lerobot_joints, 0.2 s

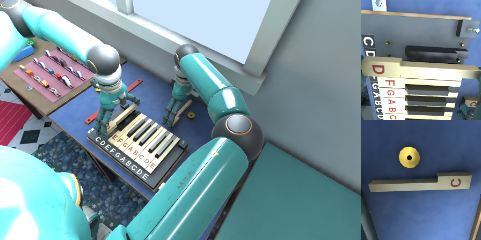R joints 119 37 -87 71 100 -82 -124, 587 -36 34, -1 0 -100, -100 -3 1, 126, tips 0 -89 137, 12 88 138, -12 88 138. L joints 112 56 -71 122 -84 91 92, 399 81 78, -1 1 -100, 100 1 -1, 126, tips 0 82 141, 12 -81 142, -12 -81 142. Torso joints 379. Base. Camera 188 -275 619, 50 29 -82, 59 -81 7
{"right_j1.pos": 118.5, "right_j2.pos": 37.5, "right_j3.pos": -87.1, "right_j4.pos": 70.7, "right_j5.pos": 99.8, "right_j6.pos": -81.9, "right_j7.pos": -123.6, "right_grip.pos": 100, "right_thumb_x.pos": 0.0, "right_thumb_y.pos": -88.9, "right_thumb_z.pos": 136.8, "right_index_x.pos": 11.5, "right_index_y.pos": 87.5, "right_index_z.pos": 138.1, "right_middle_x.pos": -11.5, "right_middle_y.pos": 87.6, "right_middle_z.pos": 138.1, "left_j1.pos": 112.1, "left_j2.pos": 56.3, "left_j3.pos": -71.3, "left_j4.pos": 122.3, "left_j5.pos": -83.5, "left_j6.pos": 90.6, "left_j7.pos": 91.7, "left_grip.pos": 100, "left_thumb_x.pos": 0.0, "left_thumb_y.pos": 82.1, "left_thumb_z.pos": 141.1, "left_index_x.pos": 11.5, "left_index_y.pos": -81.3, "left_index_z.pos": 142.1, "left_middle_x.pos": -11.5, "left_middle_y.pos": -81.0, "left_middle_z.pos": 142.2, "t1.pos": 378.6, "forward.pos": 0.0, "left.pos": 0.0, "turn_left.pos": 0.0}

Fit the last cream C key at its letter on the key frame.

{"right_j1.pos": 118.2, "right_j2.pos": 37.4, "right_j3.pos": -87.2, "right_j4.pos": 70.7, "right_j5.pos": 99.6, "right_j6.pos": -81.6, "right_j7.pos": -123.6, "right_grip.pos": 100, "right_thumb_x.pos": 0.0, "right_thumb_y.pos": -88.9, "right_thumb_z.pos": 136.8, "right_index_x.pos": 11.5, "right_index_y.pos": 87.4, "right_index_z.pos": 138.2, "right_middle_x.pos": -11.5, "right_middle_y.pos": 87.1, "right_middle_z.pos": 138.2, "left_j1.pos": 111.8, "left_j2.pos": 56.3, "left_j3.pos": -71.5, "left_j4.pos": 122.5, "left_j5.pos": -83.8, "left_j6.pos": 90.5, "left_j7.pos": 91.8, "left_grip.pos": 100, "left_thumb_x.pos": 0.0, "left_thumb_y.pos": 63.6, "left_thumb_z.pos": 148.1, "left_index_x.pos": 11.5, "left_index_y.pos": -65.2, "left_index_z.pos": 148.1, "left_middle_x.pos": -11.5, "left_middle_y.pos": -67.4, "left_middle_z.pos": 147.2, "t1.pos": 378.6, "forward.pos": 0.0, "left.pos": 0.0, "turn_left.pos": 0.0}
